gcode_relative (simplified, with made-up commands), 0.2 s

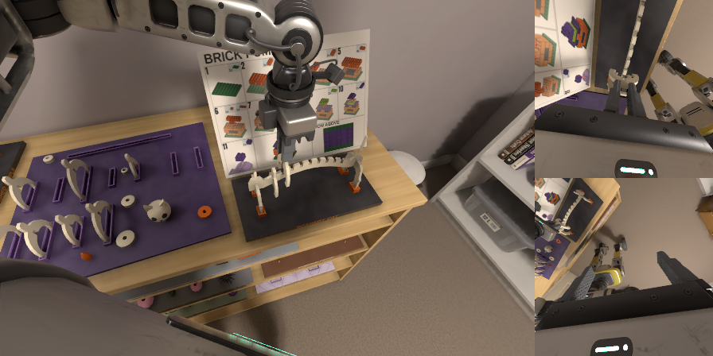R 316 -250 553, 0 0 -100, 0 -100 0, 110. L 420 79 176, 0 0 -100, -83 -55 0, 13. Base. Head 17 53. Camera 111 21 507, 58 17 -80, 29 -96 0

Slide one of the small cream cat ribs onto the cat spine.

T2 G91 G1 X-0.9 Y0.5 Z-4.4 A0.0 B0.0 C0.0 S0.0
